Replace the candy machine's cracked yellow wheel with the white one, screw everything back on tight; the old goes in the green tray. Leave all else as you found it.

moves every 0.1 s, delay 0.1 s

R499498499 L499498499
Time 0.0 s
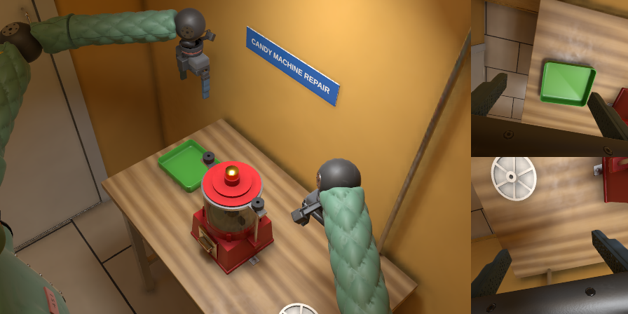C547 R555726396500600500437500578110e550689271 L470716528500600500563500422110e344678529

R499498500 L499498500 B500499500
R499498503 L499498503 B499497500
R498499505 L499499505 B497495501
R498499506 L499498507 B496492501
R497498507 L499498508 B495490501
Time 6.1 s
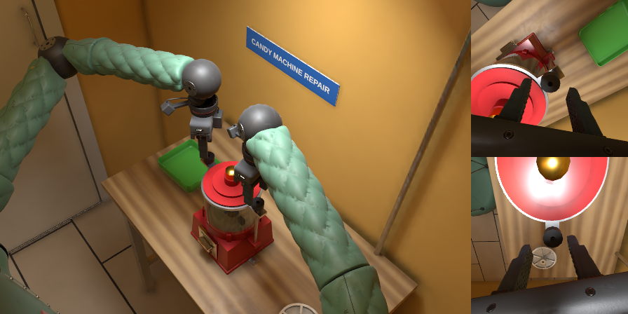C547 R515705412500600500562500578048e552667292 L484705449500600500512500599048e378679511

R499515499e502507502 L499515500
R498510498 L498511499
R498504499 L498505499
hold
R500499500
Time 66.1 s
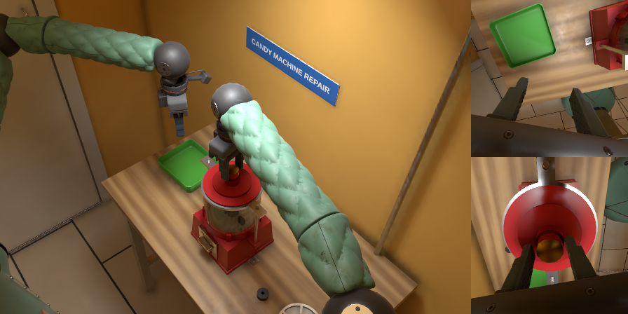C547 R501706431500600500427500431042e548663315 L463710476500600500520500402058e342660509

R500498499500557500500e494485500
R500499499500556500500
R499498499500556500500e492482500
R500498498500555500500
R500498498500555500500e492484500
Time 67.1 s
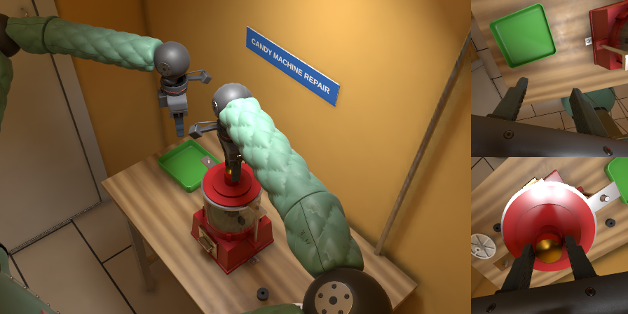C547 R501706431499600500482500598042e538641310 L464710476500600500520500402058e342660509

R499498499501556500500
R500498499500556500479e485479504
R500498499500539500500
hold
hold
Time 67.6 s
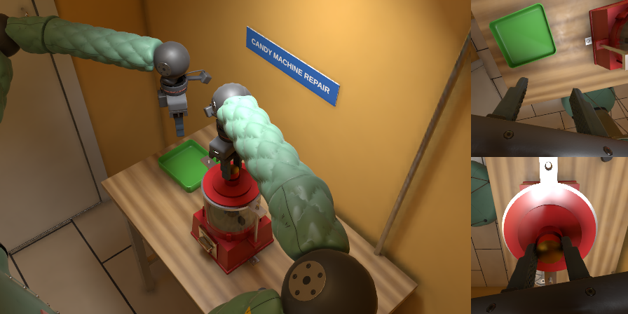C547 R501706431500600500564500577033e530628310 L463710476500600500520500402058e342660509

R500499499500500500500
hold
hold
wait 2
R500499499501475500500
R500499499501450500500e518527505
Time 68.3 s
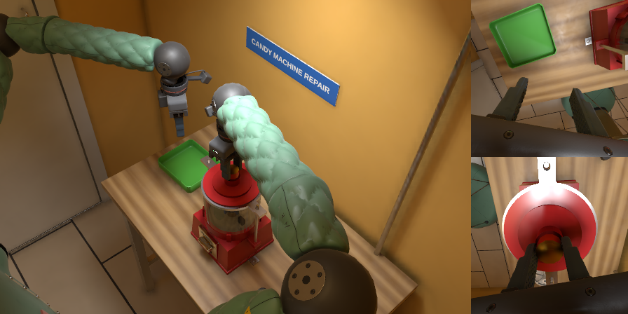C547 R500706431500600500560500580033e530628310 L463710476500600500520500402058e342660509

R500499498500443500500
R500499499500442500500e517529507
R500499499500443500500
R500499499500444500500e515528507
R500499499500444501500e514526506
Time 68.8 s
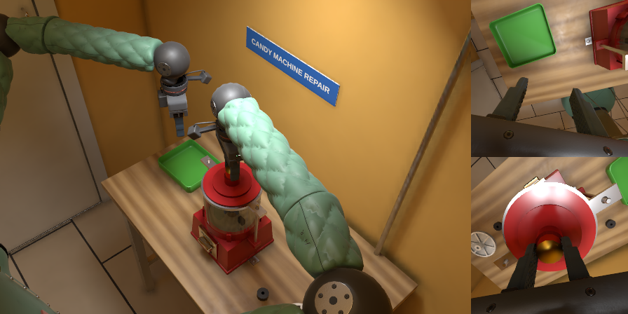C547 R501706431500600499459501591033e538641311 L464710476500600500520500402058e342660509

R500499499500443501500
R500499499500444500500e512526508
R500499499501443500500e510524507
R500499499501444500500
R500499499500443500500e509524508
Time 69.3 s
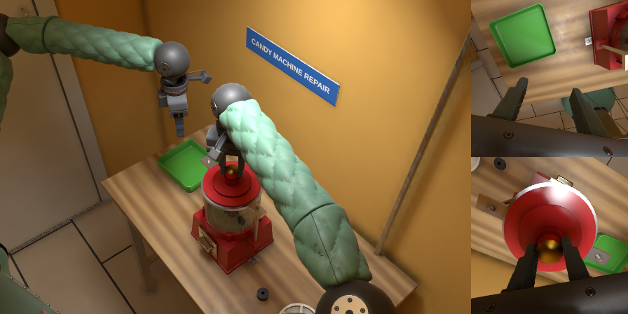C547 R501706431500600499402500519033e544653312 L464710476500600500520500402058e342660509

R500499499500443501500
R500499499500444501500e508523508
R500499499500444500500
R500499499500442500500e506522508
R500499499500443500500
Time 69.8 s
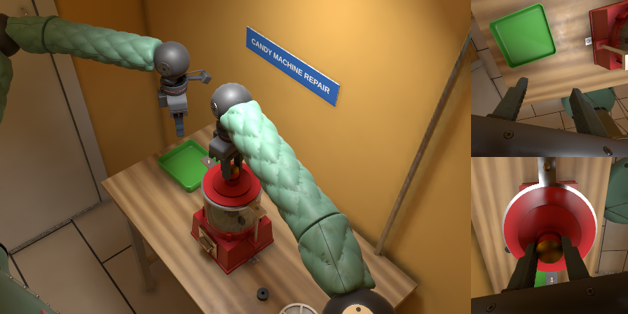C547 R501706431501600500445500417033e548664315 L463710476500600500520500402058e342660509

R500499499500444500500e505521508
R500499499500443501500
R500499499500444501500e504520509
R499499499500444500500
R499499499500444500500e503518509
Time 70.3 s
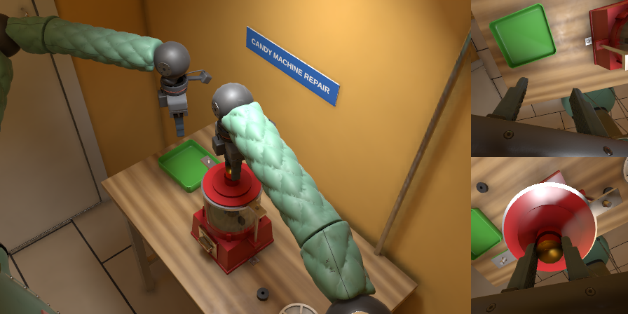C547 R501706431500600500547500412033e551673317 L464710476500600500520500402058e342660509

R500499499500445500500
R500499499501445500500e503518506
R500499498500447500500
R500498498500466500500
R500496499
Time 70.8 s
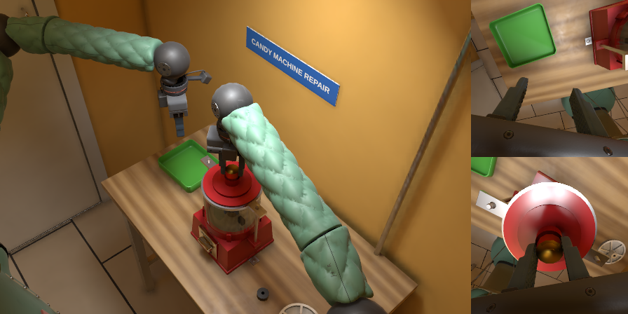C547 R501706431500600500600500492033e552681320 L463710476500600500520500402058e342660509

R500495499500498500500
R500495498
hold
hold
R499498499
hold
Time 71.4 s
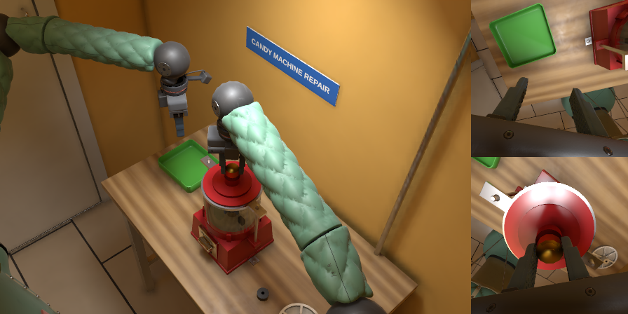C547 R501705431500600500600500497033e552682321 L464710476500600500520500402058e342660509

hold
hold
R500498498
R501498497
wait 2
R500488497e497485498
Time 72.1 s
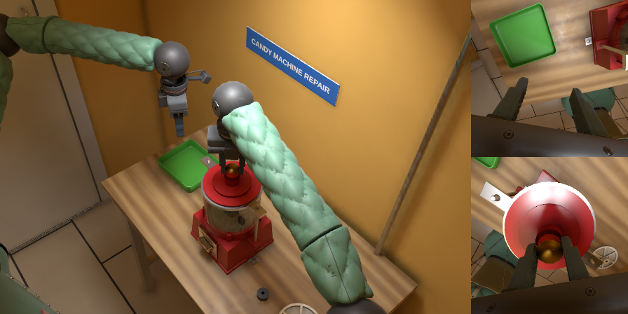C547 R501705431500600500600500497033e552682320 L463710476500600500520500402058e342660509

R500479496e495473494
R500479488e497480490
R499487478500501500500e502494484 L500497497
R500500465e506505474 L508495489500503500500
R501513455500501500500e509514463 L516492479500506500500
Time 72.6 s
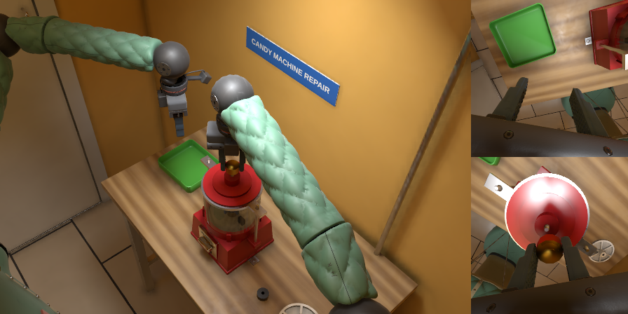C547 R501698426500600500600500496033e551673314 L463710476500600500520500402058e342660509

R501523452500502500500e509519460 L524489469500509500500
R500528454500502501500e508522461 L528486464500513500500
R499533458500502501500e507525462 L529486462501515500500
R498537462500502500500e505525465 L530487462500516499500
R499542465499502500500e504526467 L531487460500517499500
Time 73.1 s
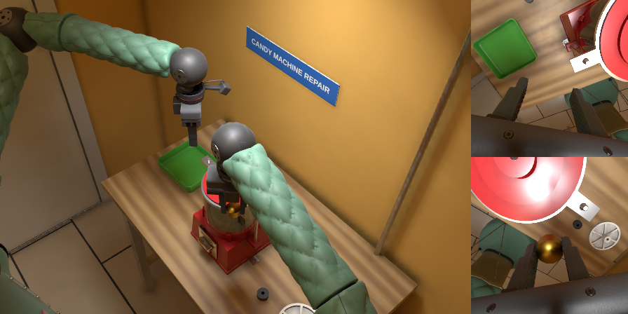C547 R501711402500600501600500493033e556681291 L477704460499600500500500400058e359653506

R499543470499502500500e503525470 L530488461500517500500
R499547474500502500500 L530490460500517500500
R499548478500502500500 L529493462500515500500e545497485
R499549482500502500500 L525497467500512499500e539498486
R499550486500502500500 L520503474500509499500e532502489
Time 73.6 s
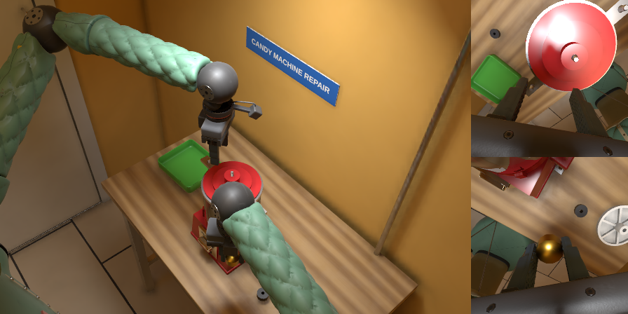C547 R501737386500600500599500489033e557695274 L494699438499600500469500405058e383648498

R498551491 L511512484499506500500e523508495
R498549494500501500500 L505519493499503500500
R498544496500502499500e500533496 L501521498e509511502
R499538498 L499520500e507513504
R499529499 L498516500e507513504
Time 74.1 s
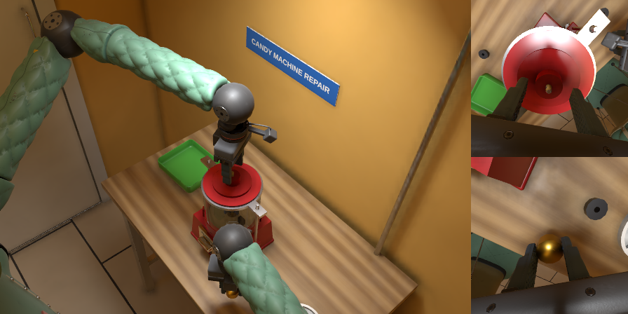C547 R501765381500600500599500486033e557710268 L501707430500600500459500409058e393650496

R499520500 L498511500500500500468
R499512500 L498504500
R499507500500500500517
R499503500
hold
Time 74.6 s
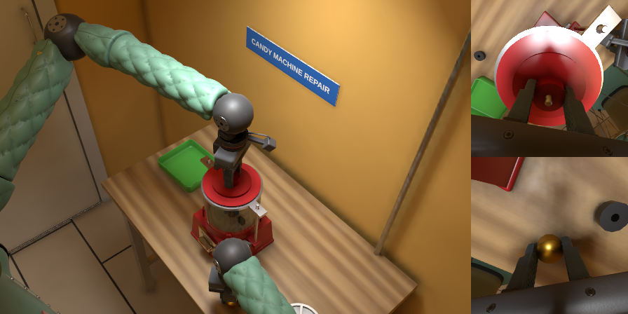C547 R502777381500600500599500486033e557717268 L501712430500600500459500409037e394652497

hold
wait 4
R498498501 L497498501
R498498502
hold
hold
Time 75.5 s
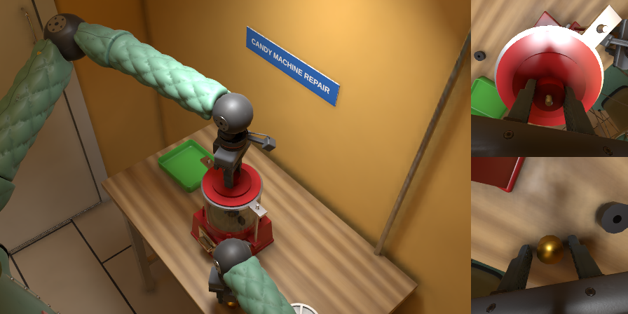C547 R501777381500600500599500486050e557717269 L501712431500600500459500409036e393653497

R498485500500500500532 L497488501
R498470500 L497477501
R499458500 L497469500e500490495
R499450500 L496465500e500488493
R500447500500502500500 L494466500500501500500e500491495
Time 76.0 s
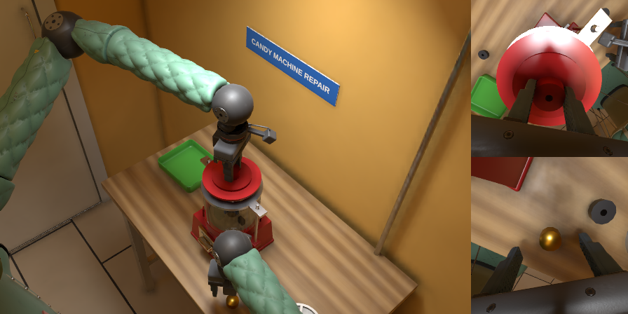C547 R501766381500600500599500486082e557712269 L501705431500600500459500409036e392649496

R502448502500504500500 L489470499500502500500e498493497
R510450506500509500500 L477477497500503500500e489495502
R518453510500513500500 L463485496500505500500e479500508
R521455514500516500500 L454495500500507500500e470506513
R521458518500518500500 L450505505500507500500e465512517
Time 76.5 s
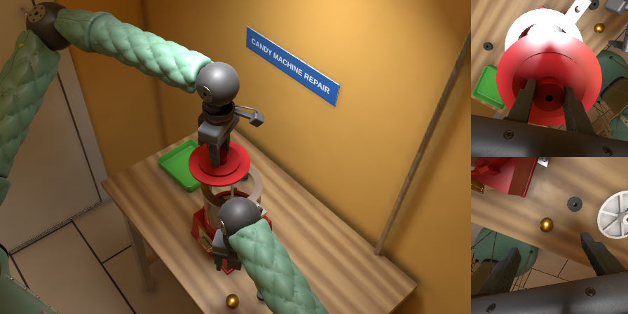C547 R506739383500600501596500473082e557699270 L491692429500600500455500411036e384644496

R519461521499518500500 L451514510500508500500e464518519
R516463524499518500500 L455520513500509501500e465522519
R513464529500519499500 L459528516500509501500e467527519
R509465532500518499500 L465534518500509500500e469530518
R502470535500516499500 L470538519500510500500e472531517
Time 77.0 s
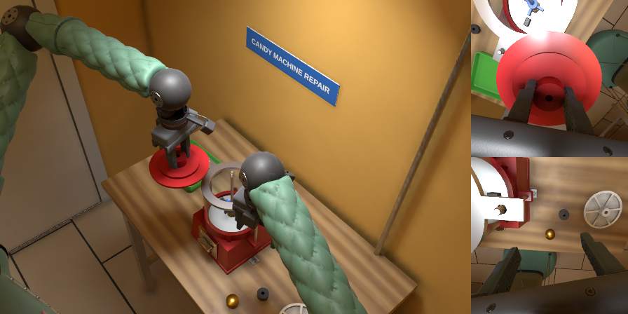C547 R516718396500600500581500442082e556688279 L467701435500600500441500419036e363653505

R497478534500514500500 L475540517500510501500e477531515
R494491529500511500500 L480544515500510500500e481532513
R493505521501507499500 L484546514500509500500e485532511
R496515511501504499500 L488546511500509500500e490530509
R498519502500503500500 L491547509500509500500e493529508
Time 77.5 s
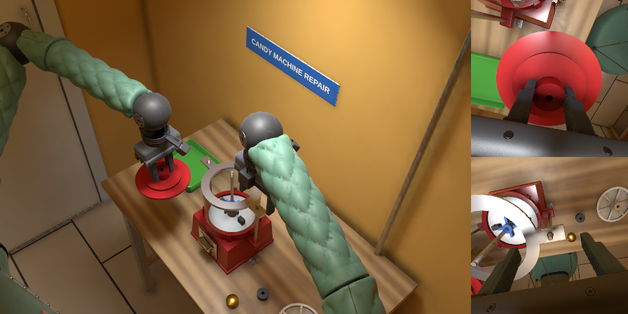C547 R515710413500600500565500424082e555681296 L454725444500600500427500431036e348669513

R499518499 L493549507500509500500e496528507
R500512499501500500469 L495549506500508500500e500528506
R500506499 L496548504501507500500e503526506
L496546502500507500500e505524504
L498540501500506500500
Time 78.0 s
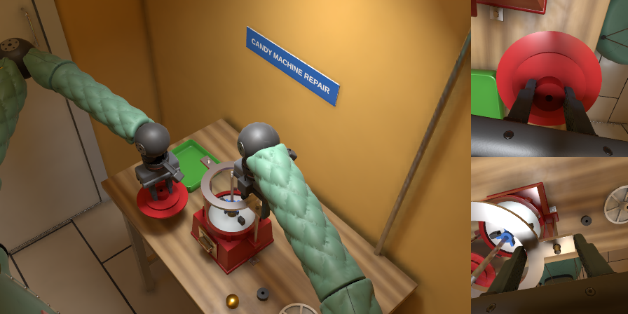C547 R515718414500600500564500423064e556684297 L450754449500600500417500444036e345684516

L499534500500504500500
L500524499
L499517499
L500510499
L500507499501501500521
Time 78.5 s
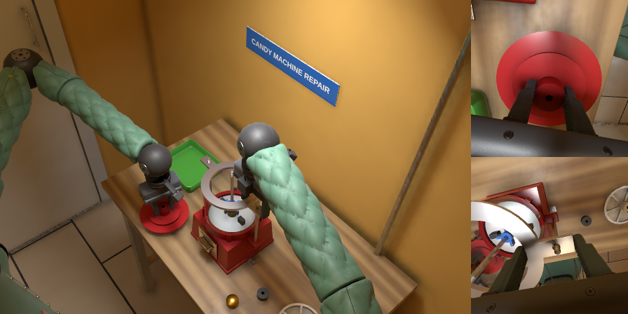C547 R515718414500600500564500423063e556684297 L450771449500600499414500449036e346693518

hold
L500499499500500500500
hold
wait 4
L501499499
L501499498
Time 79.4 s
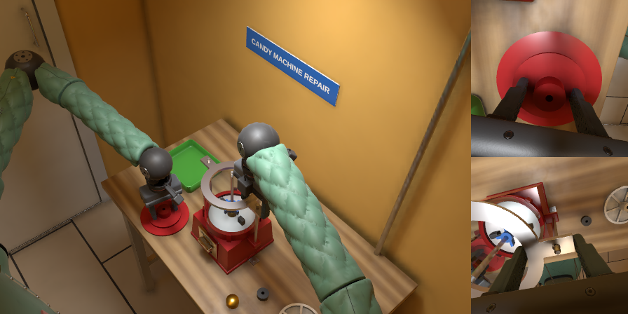C547 R515718414500600500564500423063e556684297 L450773449500600500413500450057e347694518

hold
hold
hold
R499489498 L500484499e502493499
R500478499 L500469499500500500471e499484498
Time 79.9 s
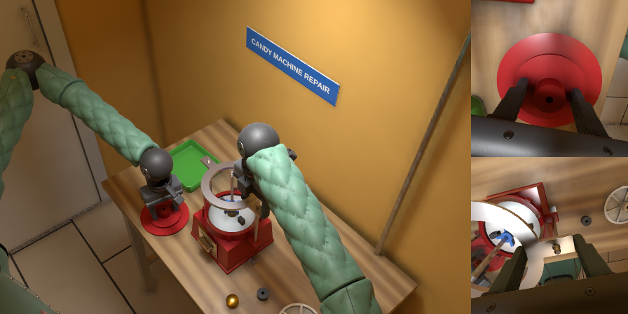C547 R515718414500600500564500423063e556684297 L450773449500600500413500450057e348694518

R501468499 L501455498500504500500
R505464499500501500500e497486504 L502447497500509500500
R518466499501502500500e497487501 L506444496500512500500
R533474498501503500500e499495496 L510446494500513500500
R545485493501504501500e501503490 L515447491500515500500
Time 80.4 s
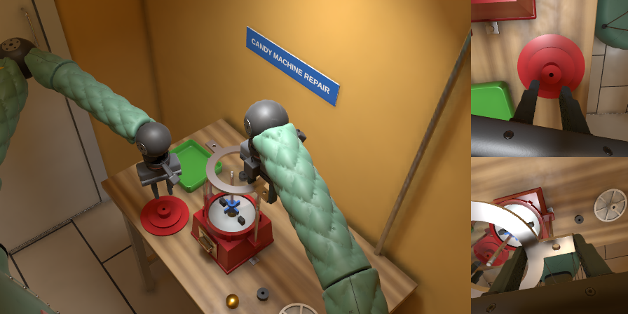C547 R520702414501600500562499422063e555677297 L452747448500600500407500463028e346682516

R549496488500504501500e502507486 L520449488500516500500
R548506483501505500500 L525452486500516500500
R543513480501505499500 L529456484500515500500
R537522477501505500500 L533461481500514500500e542481489
R533529475501505500500 L536466479501514500500e546481487
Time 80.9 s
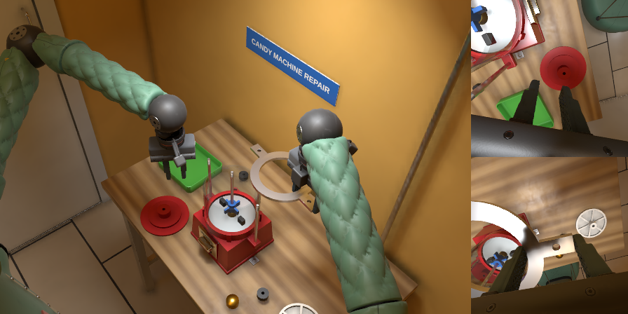C547 R546705407500600500555500416063e556681287 L465721442500600499400500491028e359670512

R528535475500505500500 L535475480501512500500e544488488
R522538477500505500500 L530485483500509500500e538495490
R516543481501506500500 L522500489500506499500e529502493
R512544483501505500500 L512512494500503499500
R509547486500505500500e500521485 L504519497
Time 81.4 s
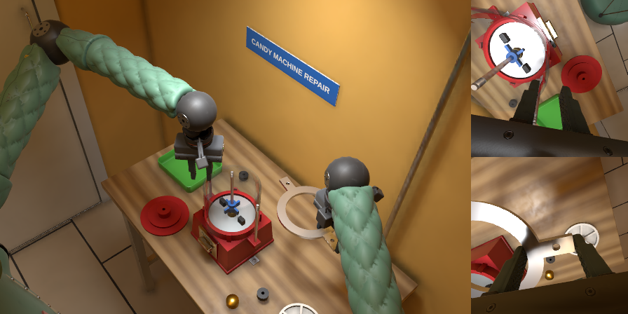C547 R560727395500600500546500411063e556692271 L482714433500600500400500509028e378663506

R507547488500505500500 L500522499
R504547490501505500500 L498519500
R503548492501504500500 L498512500500500500472
R502549494501504500500e500520496 L499506500
R501547495501504500500
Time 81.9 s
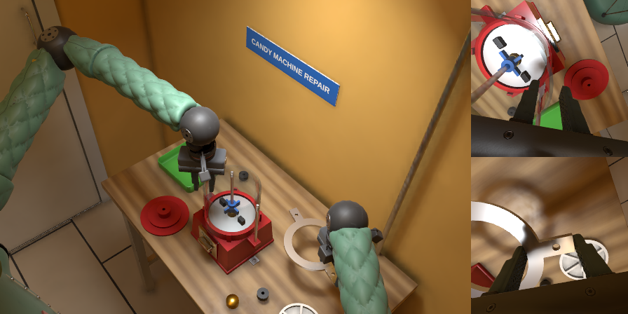C547 R563755389501600500538500407063e556703263 L483724432500600500400500509028e381668507

R500539497500503500500
R499532500500502500500
R498524500
R499516500
R499510500
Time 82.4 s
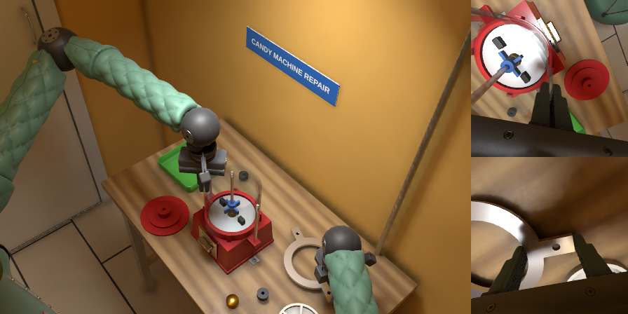C547 R564775387501600499533499406063e556711262 L483724432500600500400500509002e381669507

R498506500501500500519
R498502500
R499500500
hold
hold
hold
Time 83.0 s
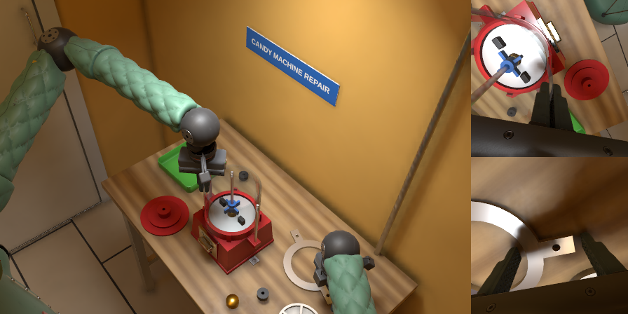C547 R564778387500600500533500406082e556713261 L483724432500600500400500509002e381668507

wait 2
L498498501
Le501500501
hold
L498498500
hold
L499496500
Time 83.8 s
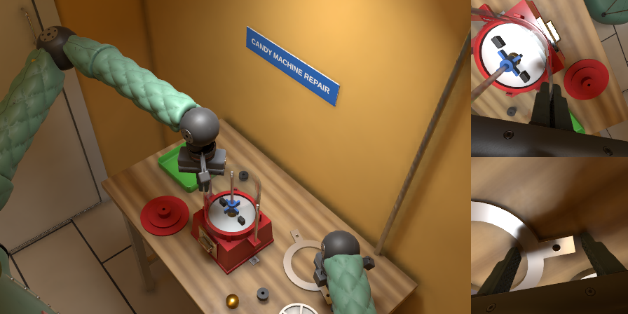C547 R564778387500600500533500406082e556713261 L482724433500600500400500509002e381668507

L499487500
L499477500
L499469500
L498464500e499488496
L498462500e499485495
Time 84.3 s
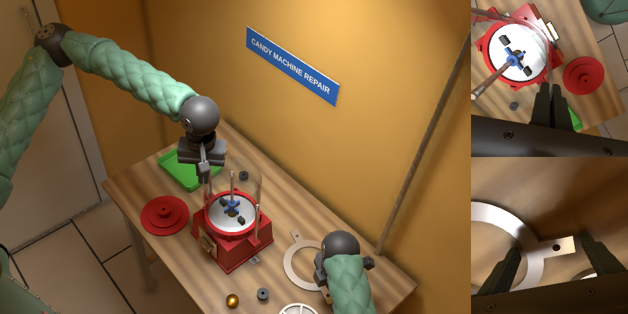C547 R564778387500600500533500406082e556713261 L482714433499600500400499509002e381665506

L499463500e501487495
L499464500e501488495
L499465500e502490495
L499463500e502490495
L499463500e502488494
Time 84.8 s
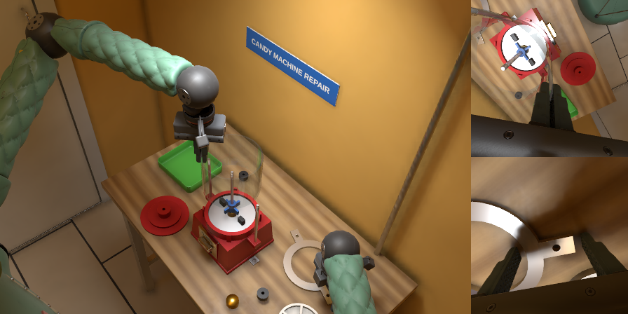C547 R564778387500600500533500406082e556713262 L482695433499600500400499509002e379655503

L499463500e502488494
L500463501e503490494
L505464506500501499500e506492494
L513467514500503499500e510494494
L523472524500504499500e516498494
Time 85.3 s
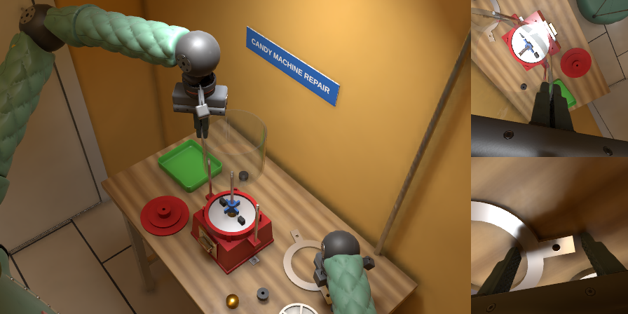C547 R564777387500600500533500406082e556713262 L484675435500600500401500511002e379648499

R499496500500500500527 L531479531500504499500e521503495
R499485500 L534489534500505499500e524507496
R499471501 L536498537500506499500e525511497
R498459506502499498500 L533512535500506499500e524516499
R497450512503498496500 L531523532501506499500e524522501
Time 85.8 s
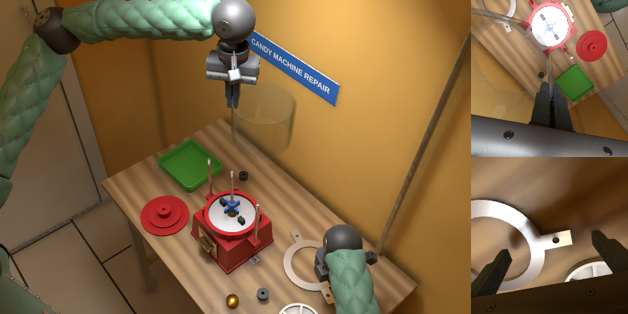C547 R564772388500600500533500406109e556710261 L501669451499600499402499519002e388648497

R495447518504497494500 L526533528501507499500e521525503
R493450522504497494500 L521540522500507499500e517526505
R491451526505497494500 L517546517500507499500e515528506
R488453529505497493500 L514549514500507499500e513530507
R486455529505496492500 L510550511500507499500e511531507
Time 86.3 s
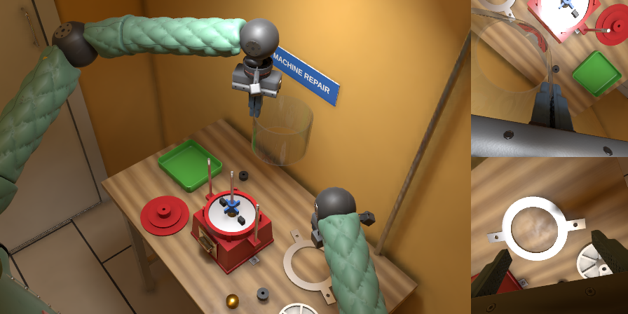C547 R561743400511599509539504408109e556700267 L516691466499600500406499533002e396659499

R484456530505496492500 L507549509500506499500e509530507
R481456530506496492500 L505551507500506499500e508530507
R478456530506496492500 L504551505500506499500e508530506
R476459529506496491500 L503550503500506499500e508531505
R473461527505496491500 L502550503500506499500e507531505
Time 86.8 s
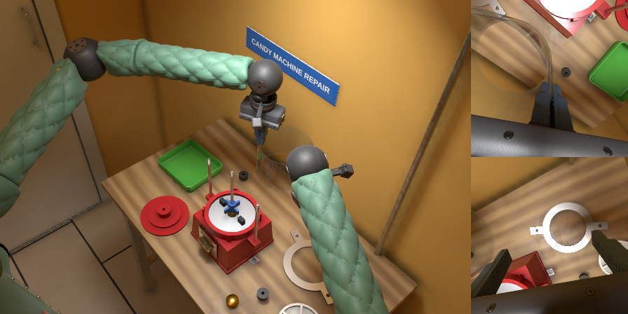C547 R551719416525595521546507412109e557689280 L520720470500600500410500544002e398673503

R469462526505496491500 L501551503500506499500e508530504
R465465525506497491500 L500548502499505499500e507527503
R461468522506497490500 L499542500499504500500
R456473519505496490500 L499535500
R452483515505496491500e495485527 L499526499500501499500
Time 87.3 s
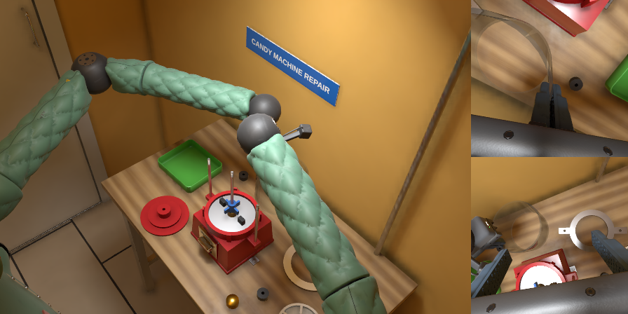C547 R533701429540586532554507416109e555678294 L521747471499600500415499552002e399687506

R451496510504497491500 L499517499500501499500
R454510505504497491500 L499510499
R460525501504497492500 L500507499500500499526
R468538498504497492500 L500503499
R477544497504497492500
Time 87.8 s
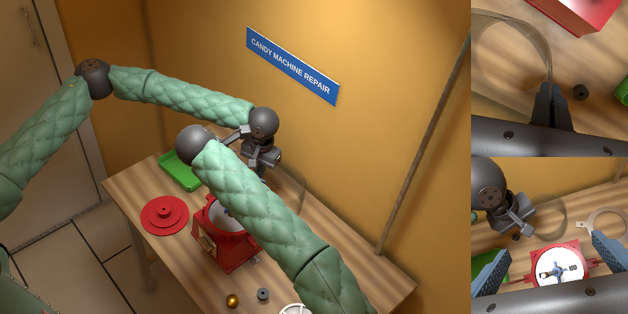C547 R508706433551575542560504420109e552673307 L521756471500600500415500553013e400692506

R483548498503497493500
R489549498503498494500e504524510
R494545498503498494500e503523508 L500499500
R497539498502499495500e504526507
R498533499e503525507
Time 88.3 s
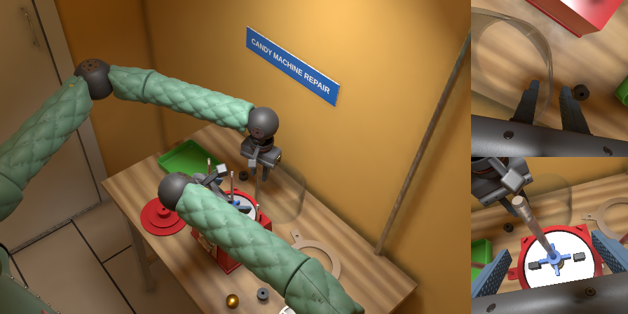C547 R502732432558565549564501423109e554683313 L521756471500600500415500553028e399693507

R499526500500499499500e502519504
R499518499
R499510499500500500500 L499498499
R499505499
hold
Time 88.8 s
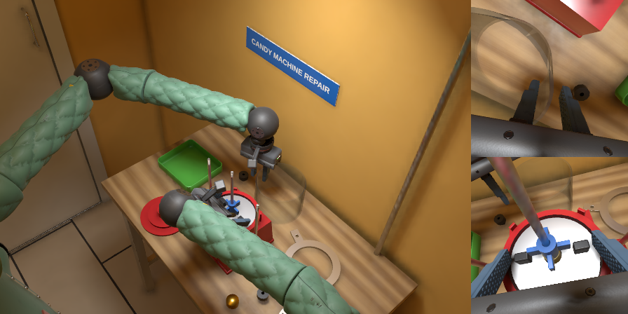C547 R502744432559564549564500423109e555691315 L521756471500600500415500553028e399693507

hold
R500498500500500500478
hold
hold
R499499499
hold
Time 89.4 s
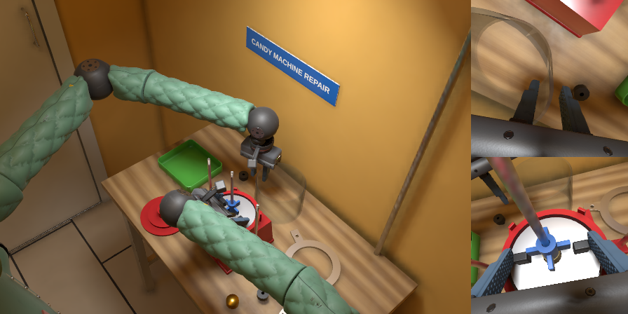C547 R502744432559564549564500423099e555691315 L521756471500600500415500553028e399693507

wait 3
L500499499
hold
R500500499
hold
hold
R499488499
R499476499
R499467499
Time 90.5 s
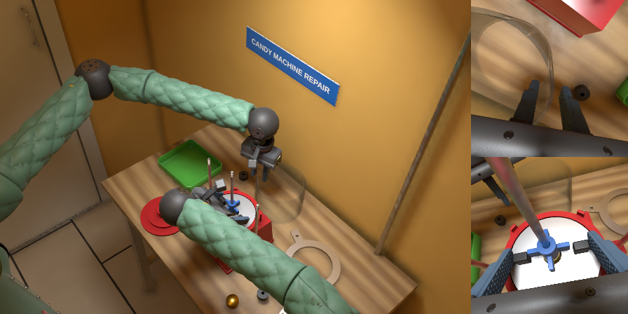C547 R502741432559564549564500423099e555690315 L521756471500600500415500553028e399693507

R499462499
R499462499
R500462500
R500462500
R499462499
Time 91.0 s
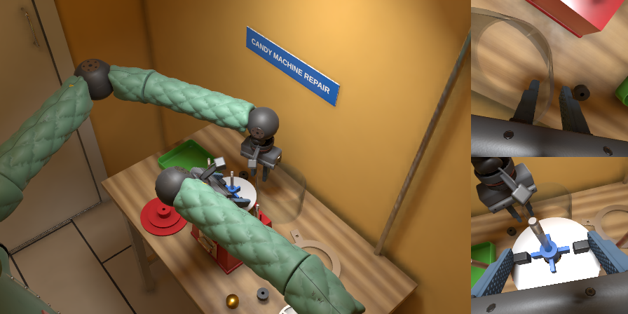C547 R502722432559565549564500423099e554680312 L521756471500600500415500553028e399693507

R499462499e496482496
R499462499
R499461499
R500463499
R503466498
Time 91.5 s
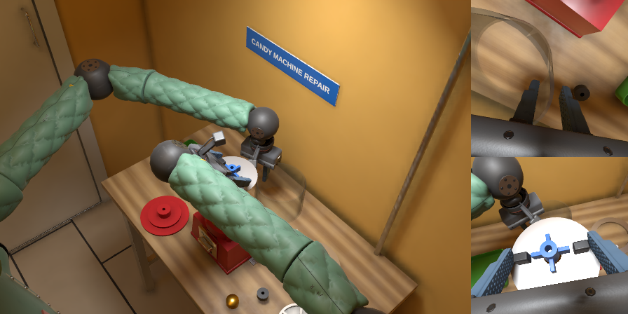C547 R502702432559565549564500423099e551669310 L521756471500600500415500553028e399693507

R509473496 L500496499500500500515
R522485491 L500485499
R535498485 L499471498e503490497
R543509481 L499458496502503497500e498483498
R546517480 L498450493505505493500e494480499
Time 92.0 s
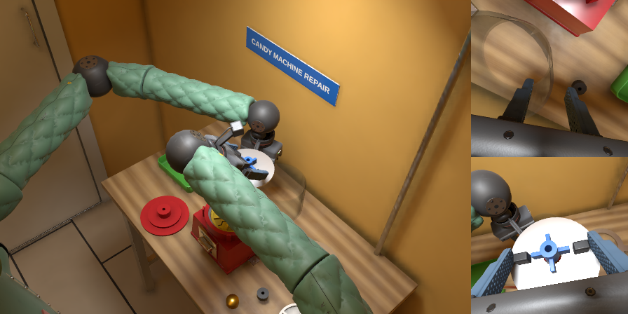C547 R514694427559565549564500423099e552667300 L521748471501600500415501553043e399690506

R544521481 L495452489507506489500e488480501
R545525482 L491455484509508487500e487481501
R543526483 L490462481509508488500e487483501
R543528482 L489465479510509487500
R542528483e500523469 L489469478510508488500
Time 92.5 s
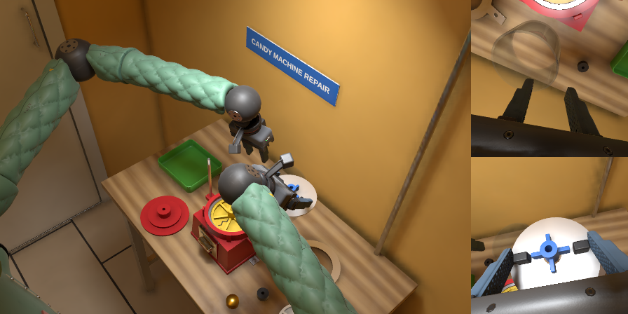C547 R540708418559564549564500423099e555681277 L518724463523596514425508565043e391677507

R542529483 L487470477511508488500
R541530483 L487471476511508488500
R540530484 L486473476511508488500
R539530484 L486474474512507489500
R538531484 L485474472512507489500
